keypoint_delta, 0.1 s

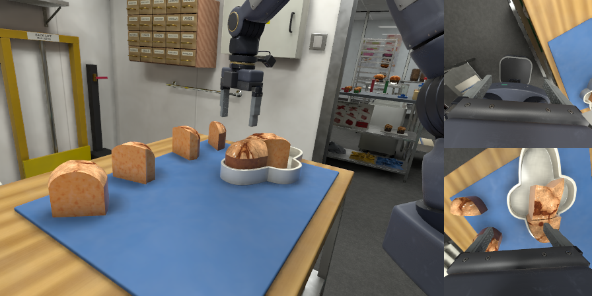R 51 142 702, 0 100 0, 60 0 -80, 107. L 165 -35 81, 0 100 0, -39 0 92, 110. Base. Camera 281, 2 31 95, 100 -7 0

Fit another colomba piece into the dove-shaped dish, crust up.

R454503519490501492509500507 L500500500500500500500500500 B500500500
